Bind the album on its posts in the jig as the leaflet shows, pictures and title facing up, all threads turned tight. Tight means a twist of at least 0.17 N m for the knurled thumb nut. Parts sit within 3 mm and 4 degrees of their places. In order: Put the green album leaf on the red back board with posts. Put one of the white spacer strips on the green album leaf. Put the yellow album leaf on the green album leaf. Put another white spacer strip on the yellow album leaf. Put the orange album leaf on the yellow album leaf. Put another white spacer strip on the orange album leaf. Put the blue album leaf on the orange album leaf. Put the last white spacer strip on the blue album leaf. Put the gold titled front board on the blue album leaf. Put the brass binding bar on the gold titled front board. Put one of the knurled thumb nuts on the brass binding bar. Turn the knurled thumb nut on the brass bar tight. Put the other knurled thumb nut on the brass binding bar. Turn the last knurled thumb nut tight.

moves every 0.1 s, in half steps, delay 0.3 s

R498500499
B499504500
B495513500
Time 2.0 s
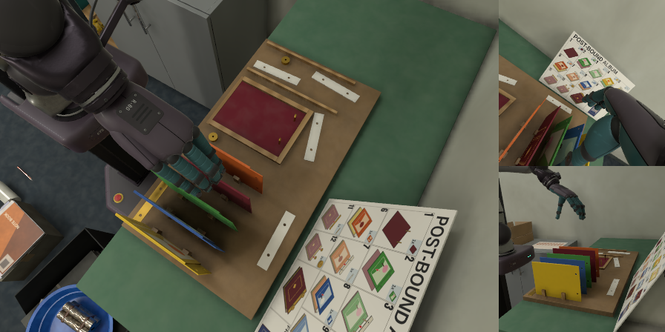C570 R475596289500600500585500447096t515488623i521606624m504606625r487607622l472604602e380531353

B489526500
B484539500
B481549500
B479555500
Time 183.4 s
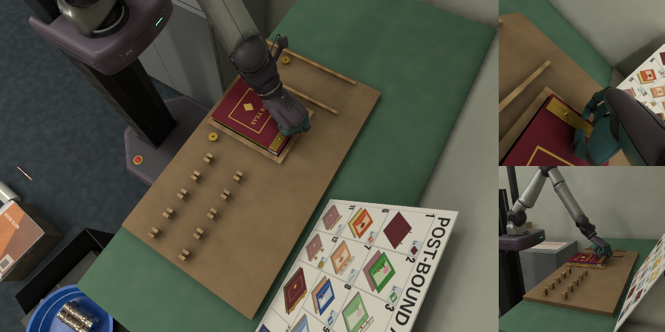C570 R522665335496600493584500446009t518530607i518562607m506545565r490542557l478541552e459538375

Rt499493501i499508500m500499504r500499504l500499503
Rt499496499m500500506
Rm500500506
Rt500500499m500499505r500500502l500500502
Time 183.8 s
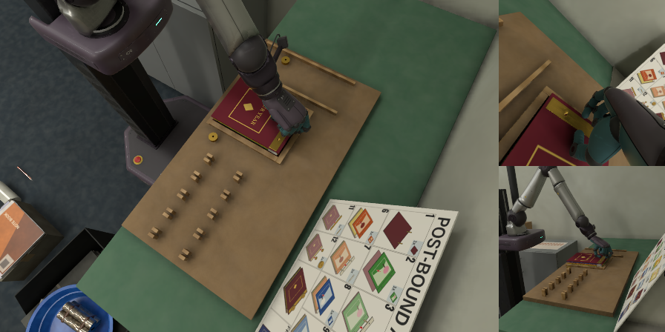C570 R521665335496600493584500446014t517526607i518566608m506545565r490542557l478541552e459538375

R497492501m500499504r500500502
R497482501r500500502l500500502
R497464501r500500502
R498450499r500500502l501500502
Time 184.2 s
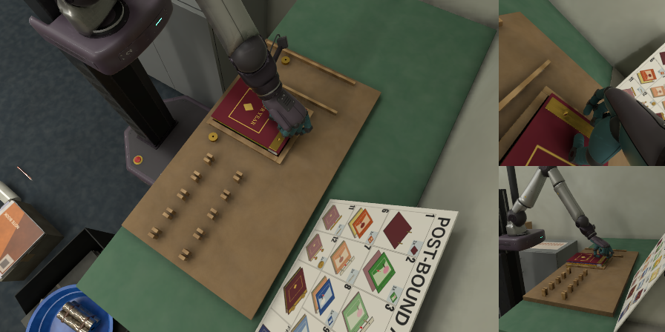C570 R522665335496600493584500446021t517522606i517572608m506544572r490541561l478540555e459538375

R498458499r500500502
hold
Rr500499501l500499501
hold
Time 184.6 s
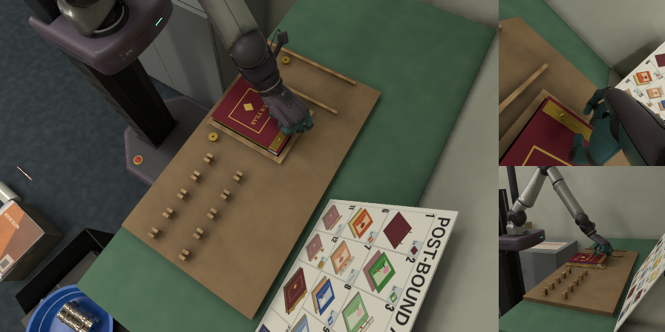C570 R522660335496600493584500446020t517522606i517572608m506544574r490541564l478540558e458536379

Rr500499501
R497498501
Rt500500501i500501502m500500501
Rt501495509i500508511m499501512
Rt502483517i501521517m498514535
Rt500472515i504528513m499537546
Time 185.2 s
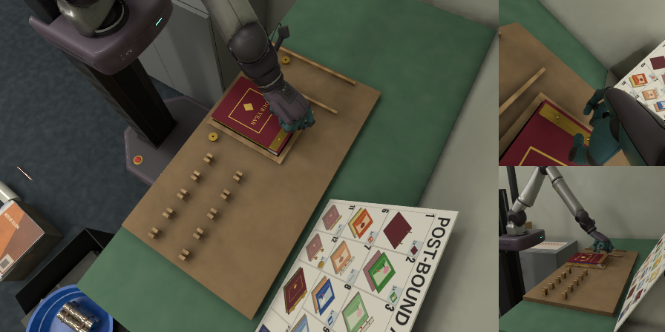C570 R522658335496600493584500446020t517522606i517572608m506544574r490540566l478539559e457534381

Rt499472506i507523504m501557535
Rt498483500m502546515
Rt498493499m501527502
hold
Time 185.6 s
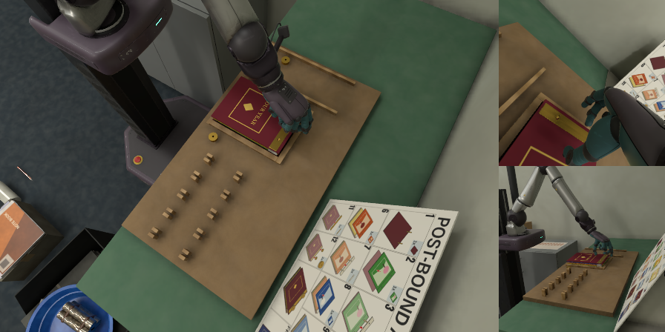C570 R522658335496600493584500446069t518500624i519600626m504568619r490540566l478539559e457534381

Rm500504499
R494490499501498498500t500511501i500488501m500489499
R485472499501496498500
R463466496503492499500t500514501i500488500m500488500
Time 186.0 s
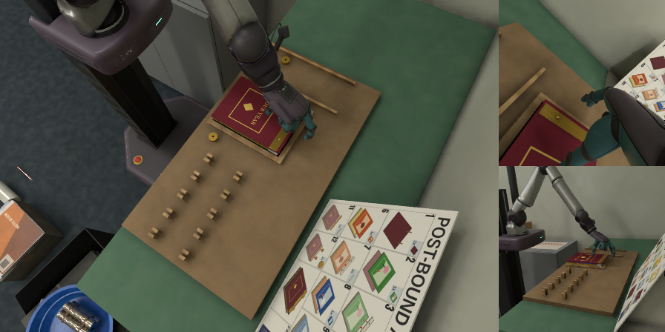C570 R522658335496600493584500446096t515488623i523605624m506606626r490540566l478539559e457534381

R431472493504490497500t499512500i500490499m500488500
R405488490505486498500t500512500i500489500m500488500
R390498489504486497500t500512500i500488500m500488500
R386504488504484497500t500511500i500488500m500488500e382486402
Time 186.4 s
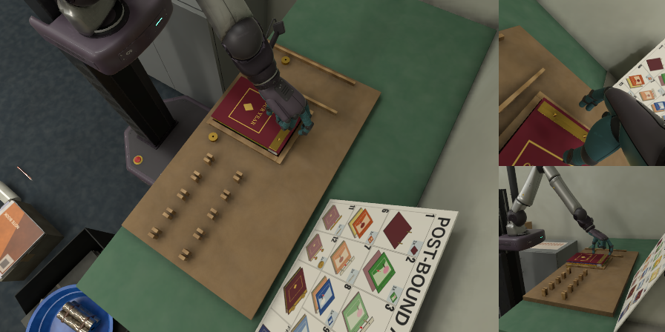C570 R519654335496600494586500449075t515502625i523591625m506592625r490540566l478539559e453532380

R380510490504484497500t500510500i500490500m500489500e380494410
R374512489506484497500t500507500i500495500m500495500e374500418
R370516489506482497500t500503500i500497500m500497500e368508424
R370522489506482497500t500500499i500499500e358520426
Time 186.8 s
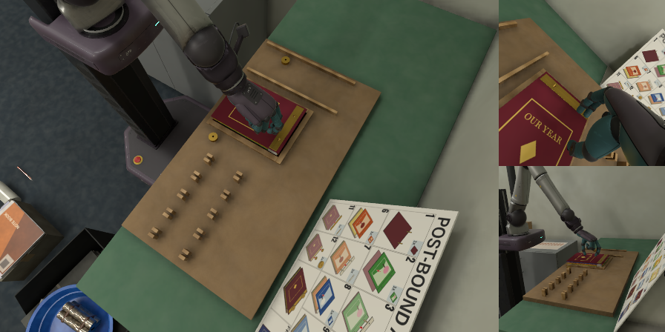C570 R501654333498600496590500456044t515517625i523576625m506576625r490540566l478539559e435528365

R387528491505484498500t500504499i500496500m500496500r500500498l501500499e370530430
R417536494504486497500t500502500i500499500m500499500r500500499l501500500
R449534498503490499500t500506499i500498499m500498499r500500498l501500499
R476524498t500499500i500502500m500502500r500500501l500500501
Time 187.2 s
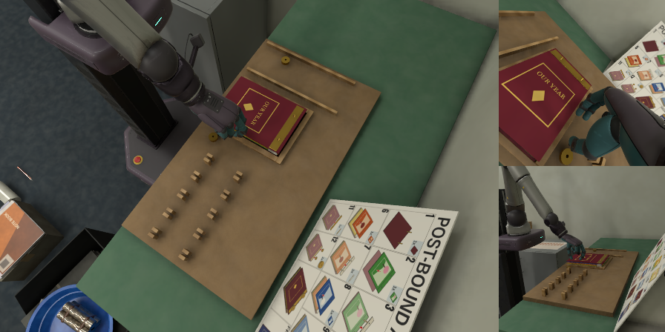C570 R481657331500600499594500465035t515521624i523571625m506572625r490540566l478539559e415528352

hold
Rt500497501
R497500501
hold
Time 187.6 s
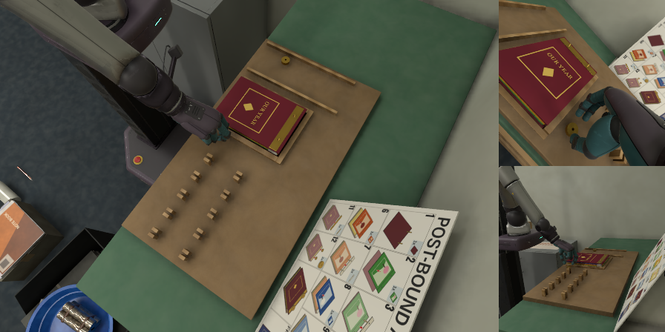C570 R473662331500600500595500470031t515525624i523570625m506571625r490540565l479539559e402534343

R497500501
R499508502
R499518502
R499526502
R497528501
R499522502
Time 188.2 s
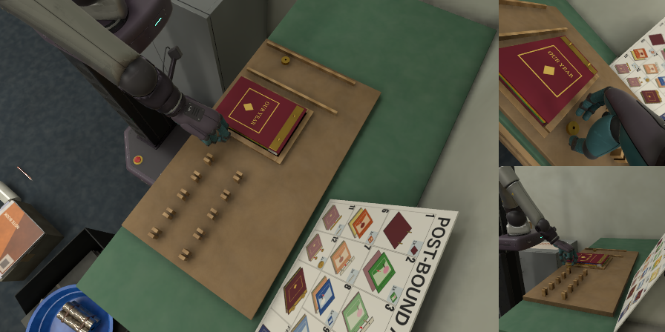C570 R472663331500600500595500470034t515522625i523571625m506572625r490540566l479539560e402534342

hold
hold
hold
hold
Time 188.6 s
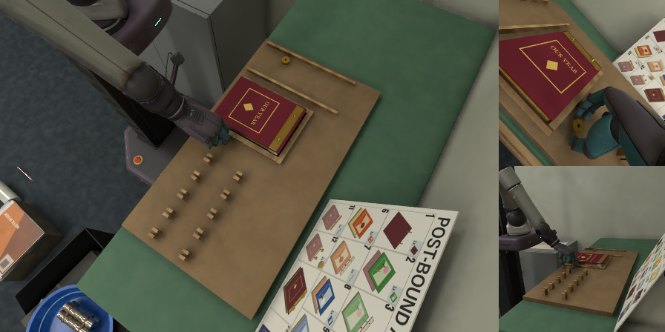C570 R472667331500600500595500470034t515522625i523571625m506572625r490540566l479539560e405537339

hold
hold
R501498503
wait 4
Rt500506500i500495500m500496500
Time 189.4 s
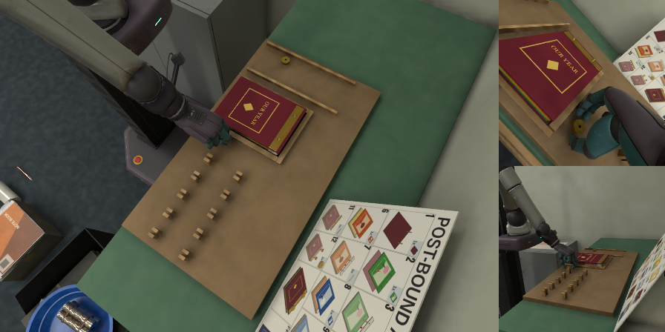C570 R473667331500600500595500470034t515522625i523571625m506572625r490540566l479539560e406537339

hold
Rt500506500i500495500m500495500
Rt500505500i500495500m500495500
Rt500505500i500495500m500495500
Rt500505500i500495500m500495500
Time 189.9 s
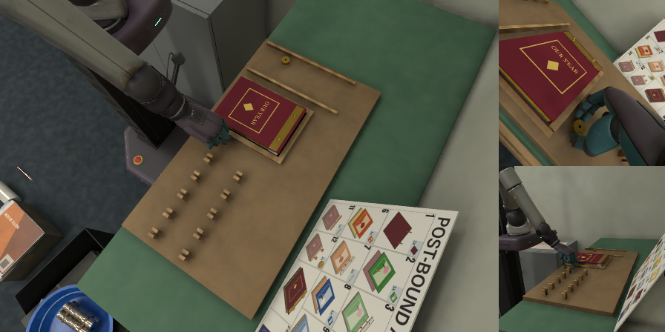C570 R473667331500600500595500470025t515527625i523567625m506568625r490540566l479539560e406537339

Rt500503499i500499500m500499500
Rt501510497i500496499m500497498r500500498l500500499
Rt501516495i499494498m500494497r500500497l501500497
Rt501517494i499492497m500492496r500500497
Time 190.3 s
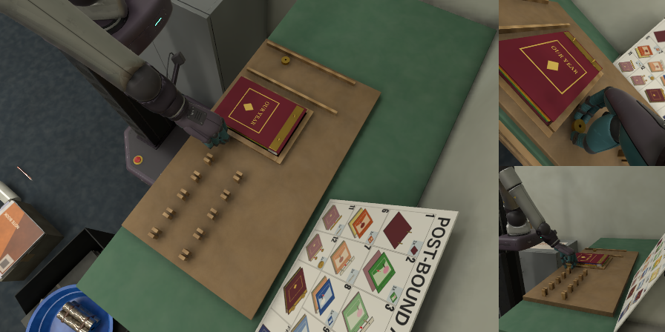C570 R473667331500600500595500470019t515530625i524563626m506564626r490540566l479539560e406537339

Rt501517495i498491497m500491497r500500497l501501497
Rr500500497
Rt501516495m500491497r500500497l500500498
Rr500500497l500500498
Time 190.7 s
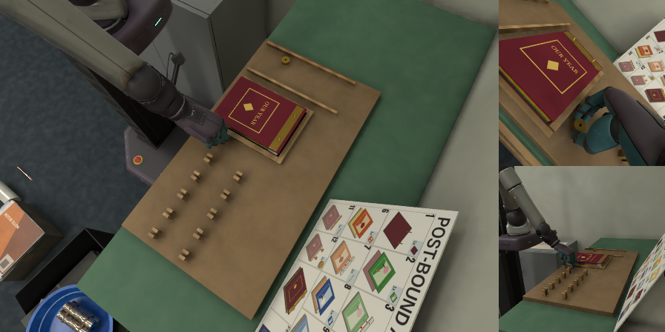C570 R473667331500600500595500470016t516532624i524562625m506564625r490540563l479539557e406537339

R500494500497500501500
R500482500494498503500r500501497l500501498
R501470503488496509500
R502464505479492518500
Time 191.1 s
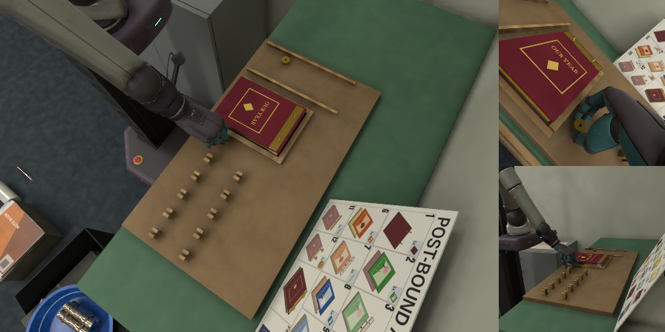C570 R473667331500600500595500470016t515532624i524562625m506564625r490540560l479540554e406537339

R502460508472488523500r500501499l500501499
R502458508468486526500
R506454506469482529500
R514454503473478529500r499501499l500501499
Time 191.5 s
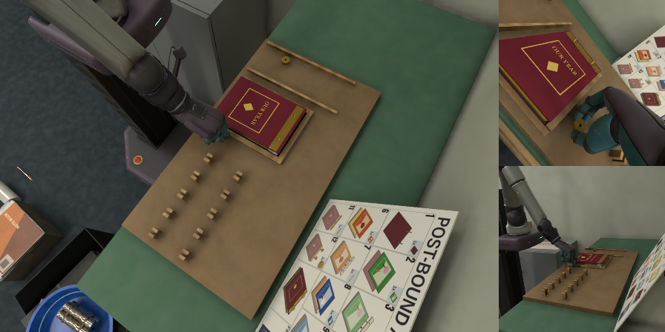C570 R472663331494600493596504472016t515532624i524562625m506564625r490541557l478541552e410532346

R521452502478474532500
R531456501485466533500
R555462500496446537500e526498528
R574472494511426535500e514516462
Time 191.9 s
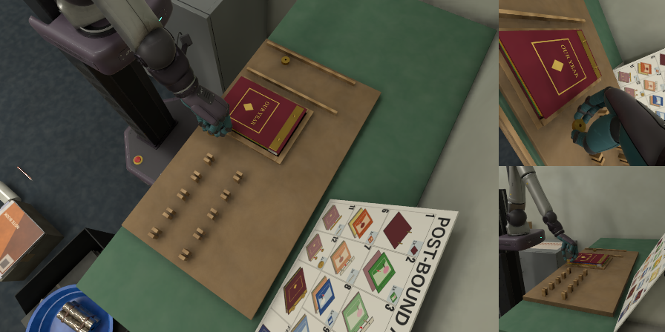C570 R473656331480595475597516481016t515532624i524562625m506564625r490542556l478542551e424523366

R580486491526412528500e501532405
R575496491538408518500
R571500491546402507500
R572502489552394501500
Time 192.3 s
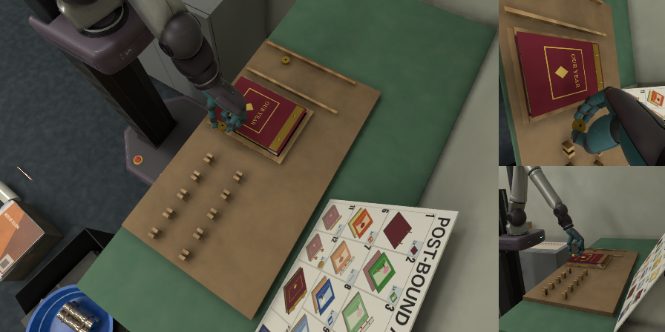C570 R482651330471589465593535511016t515532624i524562625m506564625r489542556l478542551e429522373

R576506486555388495500
R578508485554384493500
R584512484549384490500
R589512487540382490500
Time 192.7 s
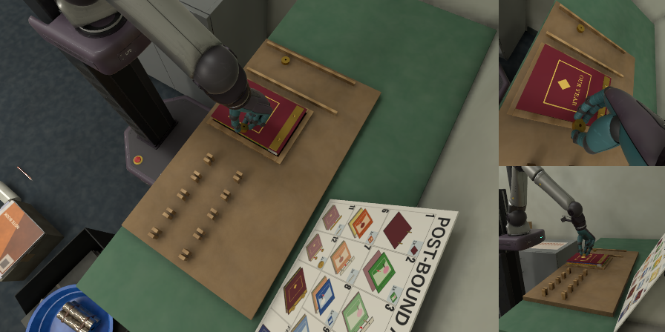C570 R495651329482595475568530567016t515532624i523562625m506564625r489542556l478542551e429532352

R585514489530394491500
R576514493519410494500
R552510496510438499500
R528504499503466499500
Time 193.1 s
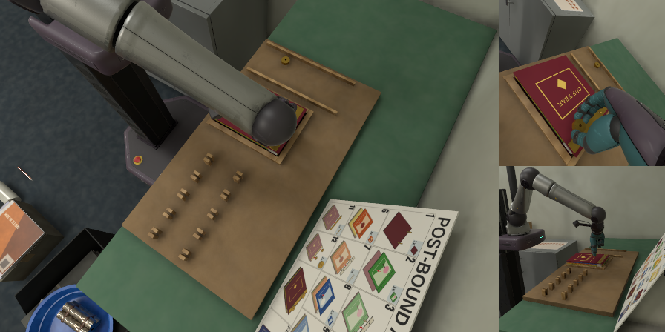C570 R510653327497600494511506599016t515532624i523562625m506564625r489542556l478542551e438554331

R509500500500486500500
hold
hold
hold
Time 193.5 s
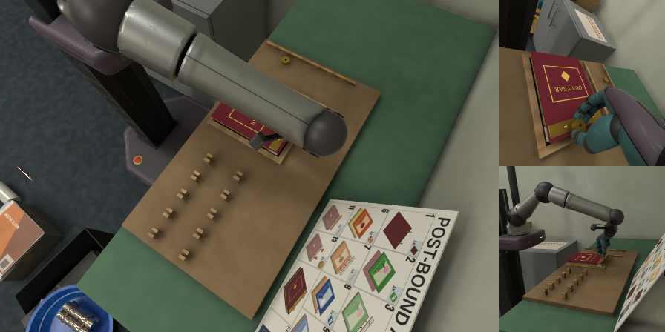C570 R519655327500600500477500597016t515532624i523562625m506564625r489542556l478542551e452570330

R487506495
R476514489498500499500
R476518489
R485516494
R494516499
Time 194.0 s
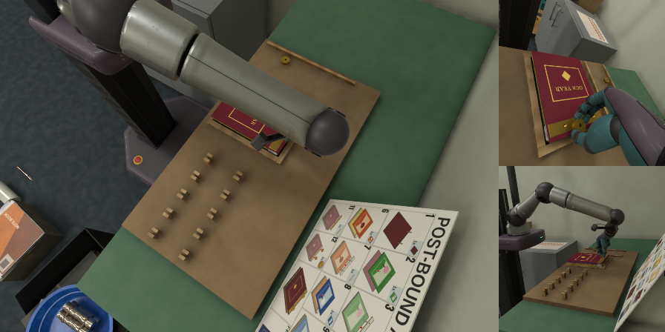C570 R519655327500600500476500597016t515532624i523562625m506564625r489542556l478542551e453571331

R497514501
hold
hold
hold
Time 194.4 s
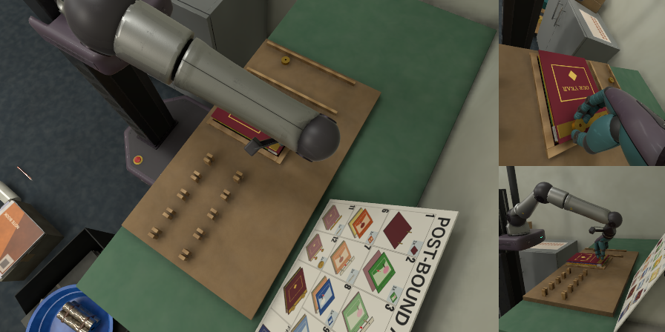C570 R516658325500600500476500597016t515532624i523562625m506564625r489542556l478542551e451571329

hold
R497500501500548500500t501518494i499490497m500490496r500501500
R497500501501594498500t501519494
R496498503501632498500
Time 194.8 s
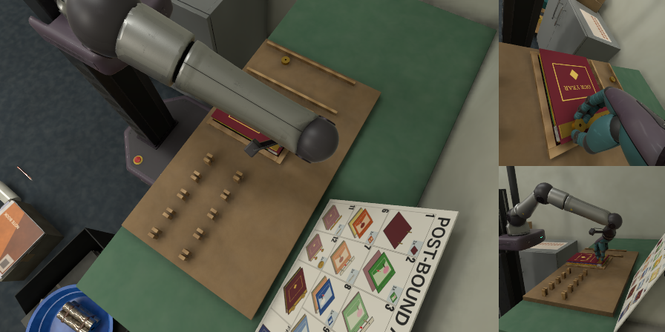C570 R516659325500600500476500597016t516532624i524562625m506564625r489542556l478542551e452572329

R496498503501646498500
R496498503501652498500e415408518
R498498504501652498500
R498500504501652498500
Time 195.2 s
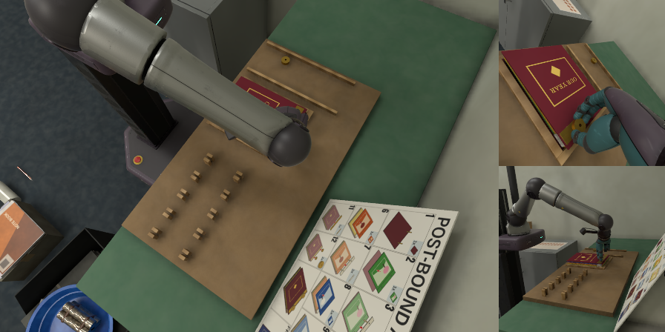C570 R516659326500600499526501597016t515532624i525562625m506564625r490543556l478542551e443566327

R499500502501652498500
R499500502500652500500
R499500502498648499500
R499500502498630499500t503520493
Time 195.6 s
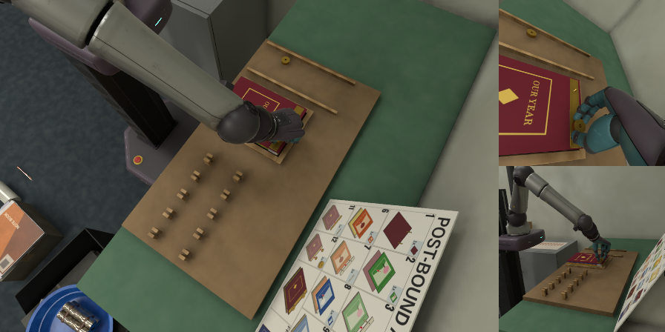C570 R516659326500600500590500544016t515531625i524561625m506563625r490543556l478542551e431551331

R499498502498610499500e588454627
R497500501498596499500
R497498501497588501500e597484641
R500498500497582501500
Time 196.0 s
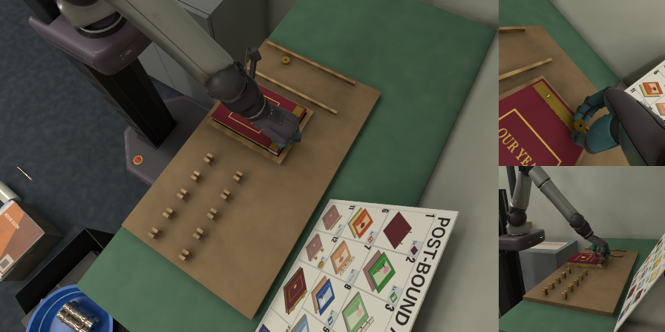C570 R516660326500600501594500466015t514532625i524561625m506563625r490543556l478542551e436538347

R502498501497578501500e557504580
R500498500498576499500
R501498498500588500500
R501498498500610500500
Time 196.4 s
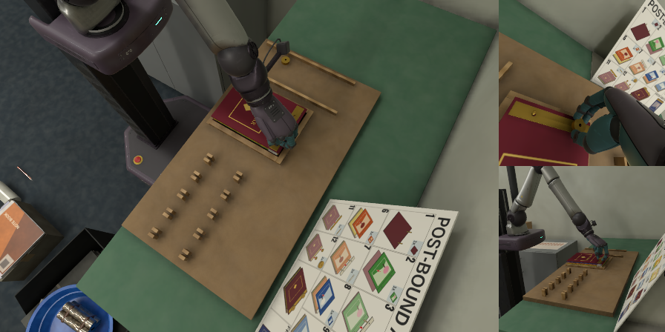C570 R516659326501600500566500425015t516532624i525561625m506563625r490543556l478542551e451534368

R502498501502630501500
R502498501502644501500
R502498501502650501500
R502498501502652501500e571582482
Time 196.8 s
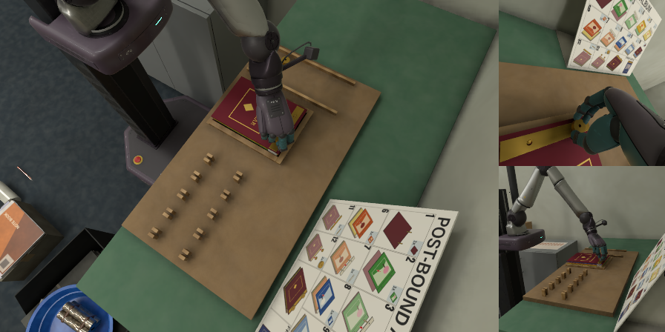C570 R516659326501600499518499402016t516531625i524561625m506563625r490543556l478542551e457537373

R501500503502650501500e559590454
R501500503503650499500e537600411
R500498500503624499500e513590396
R498498499503580499500
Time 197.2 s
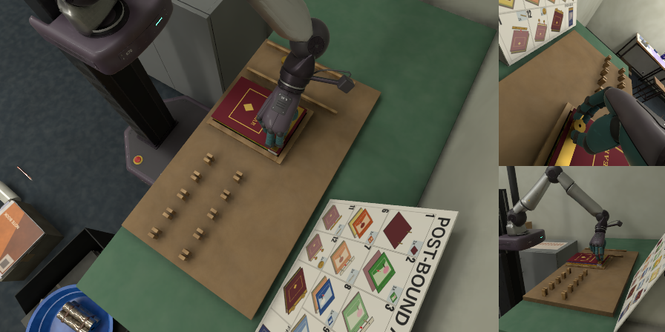C570 R516659326501600499439500421016t516531624i524561625m506563625r490543556l478542551e467547371

hold
hold
hold
hold
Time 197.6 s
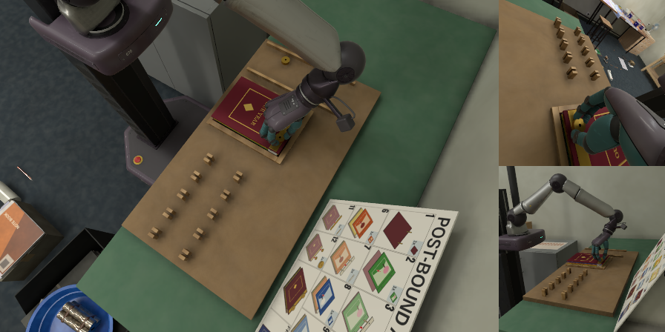C570 R516659326500600500404500473015t516532624i525562625m506563625r490543556l478542551e471560358

R497498501500498500500t501515495i498492497m500493497
R496496500500496500500t500505499i499497499m500497499
R496496500500494500500t500499500i500501500m500501500
R496496500500484500500t500497500i500503500m500503500
R496496498500446500500t500496500i500505500m500505500
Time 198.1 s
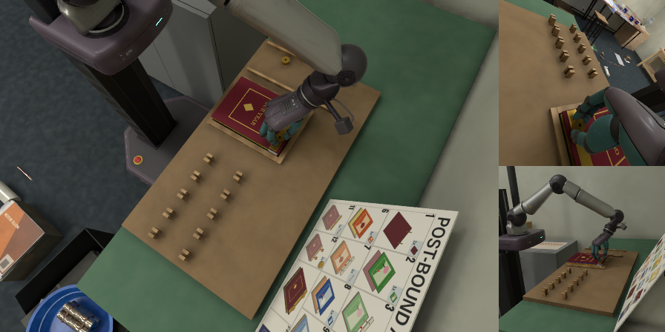C570 R516659326500600500403500476016t516532624i525562625m506563625r490543556l478542551e471561356

R498498499500402500500t499495499i499506500m500505500r500498503l501498503
R499498497500370500500i499504500m500502500r500498506l501497504
R500498500498356499500t499499500r500500505l500499503
R500498500498350499500r500500503l500500502
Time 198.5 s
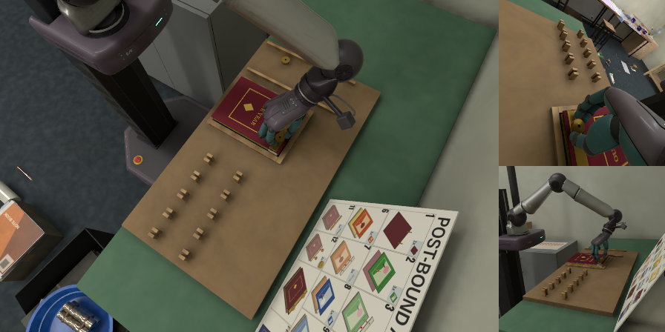C570 R516659326500600500408500460024t516527625i525566625m506567625r490543556l478542551e470559357

R499498502500350500500r500500502l500500502
R499498502500348500500i500499500r500500502e428434507
R498498504500348500500r500500502l500500502
R497498505498348499500r500500502
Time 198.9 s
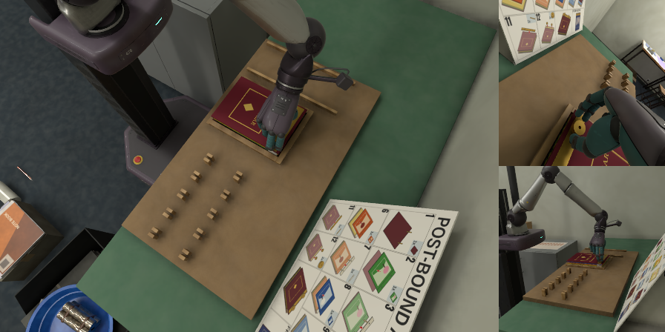C570 R516659325500600500464500407029t515525624i524569625m506569625r490541562l478540555e462547360

R495498504500350500500l501500502
R494500506500350500500r500500501
R493500505502348501500r500499501
R490500501500348500500t498501499l500499501e424526400
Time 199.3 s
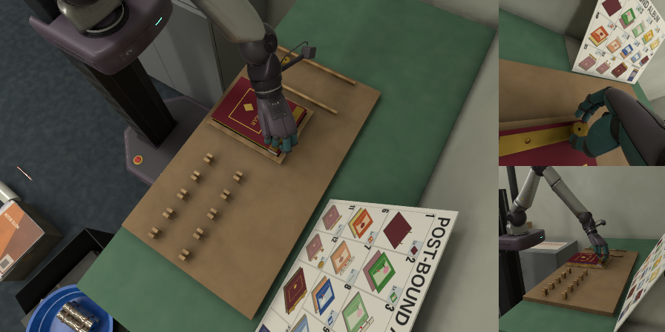C570 R517659325500600499546499411029t516525625i524568625m506569625r490541564l478540557e450538360

R491498500500348500500r500499501e446540407
R492496498501350498500
R495496497501350498500t500500501
R493498496500350500500t500501500
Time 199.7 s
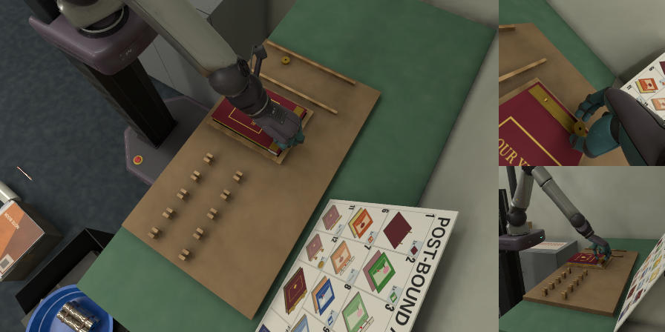C570 R517659326499600500597501476028t515525624i524568625m506569625r490540566l478539559e439537350

R493500496500350500500
R493500496500350500500t500502500
R494500494501350503500e579594476
R494500494501350503500t500502500
